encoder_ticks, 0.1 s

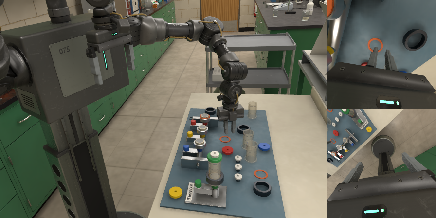R joints 136 9 -85 124 -69 43 -145, 315 -33 496, 0 0 -100, 0 -100 0, 110. L joints 76 64 -111 98 -56 -10 76, 412 482 53, 0 0 -100, 71 71 0, 21. Torso joints 843. Camera 873 -485 738, -58 67 -46, 78 62 -9
3591,2146,1076,3456,1258,2533,400,110,2907,2781,780,3160,1406,1929,2916,21,843

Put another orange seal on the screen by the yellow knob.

3591,2145,1076,3456,1258,2534,400,110,2898,2777,780,3152,1416,1928,2911,21,843
